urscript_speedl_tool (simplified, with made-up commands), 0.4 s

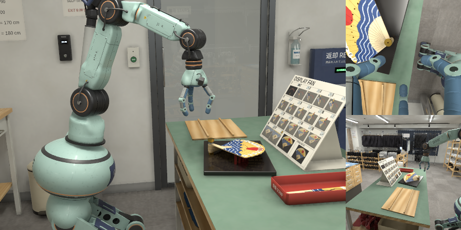R 72 272 1277, 1 100 0, -95 1 31, 75, tips 0 -46 146, 40 22 147, -39 23 147. Base. Camera 452, -1 22 98, 100 3 0

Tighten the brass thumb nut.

speedl(in_tool([-0.007, 0.071, -0.053, 0.00, 0.00, 0.00]), a=5)
rq_move(121)
set_thumb([0.000, 0.000, 0.000])
set_index([0.000, 0.000, 0.000])
set_middle([0.000, 0.000, 0.000])
set_base([0.000, 0.000, 0.000])
